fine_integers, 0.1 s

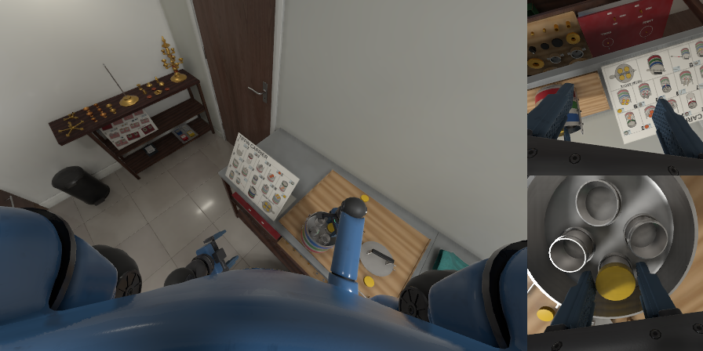R 354 -283 153, -1 0 -100, 99 15 -1, 49. L 233 147 240, 59 -32 -74, 76 52 38, 94. Base. Camera 100 5 940, 55 4 -84, 6 -100 0
35441,-28322,15260,-20400,-23800,16,4940,23319,14734,24011,12635,20471,486,9400,0,0,0

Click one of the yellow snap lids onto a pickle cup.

35475,-28411,15422,-20429,-23828,13,5637,23326,14705,24016,12636,20476,488,9400,6,-4,1
